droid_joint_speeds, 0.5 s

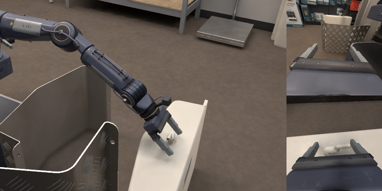R joints 78 72 -43 27 63 25 152, 107 -977 465, 6 -70 -71, -100 -10 1, 107. L joints 28 83 13 68 33 74 36, 470 71 437, -22 -96 -18, -98 22 1, 110. Torso joints 201. Camera -693 -1200 1198, 76 33 -56, 43 -90 5

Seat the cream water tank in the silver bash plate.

[-0.04, -0.03, 0.05, 0.08, 0.02, -0.04, -0.07, 0.03, 0.00, 0.00, 0.00, 0.00, 0.00, 0.00, 0.00, 0.00, 0.000]
